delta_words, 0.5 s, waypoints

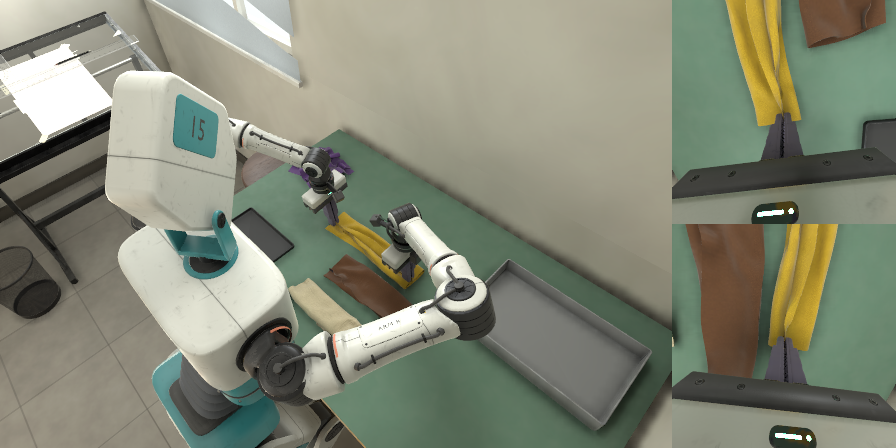R 122 991 653, 9 99 8, 73 -12 67, 3. L -83 999 870, 9 99 9, -73 13 -67, 3. Base. Camera 1025, -6 76 65, 100 7 0

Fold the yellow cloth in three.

R right 0 tipnear 1 tipleft 1 open 22 L right 1 down 1 tipnear 1 tipleft 1 open 22 B500500500
